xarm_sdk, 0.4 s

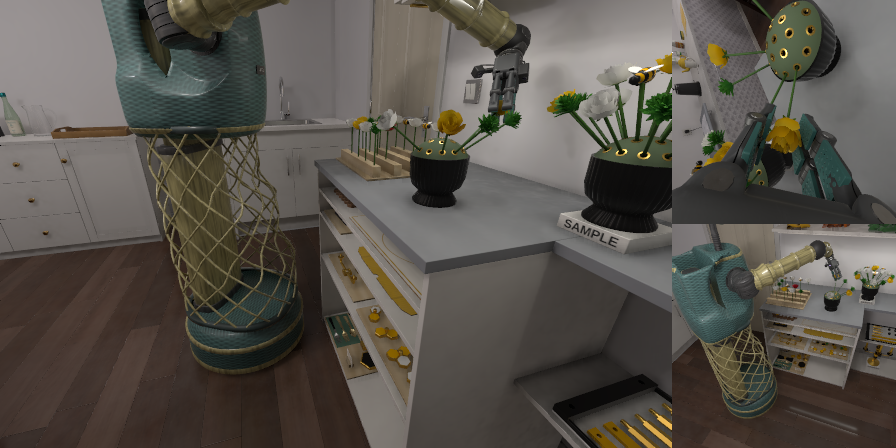R 944 -219 1100, -14 -69 -71, 34 64 -69, 33. Base. Camera 734 -1091 1146, -22 89 -40, 97 23 -1
arm.set_servo_cartesian([943.9, -218.8, 1100.4, -135.8, 8.5, 160.3])
arm.set_gripper_position(249)
base.move(0.0, 0.0, 0.0)

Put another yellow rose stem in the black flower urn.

arm.set_servo_cartesian([931.6, -227.9, 1082.0, -134.6, 6.9, 159.5])
arm.set_gripper_position(401)
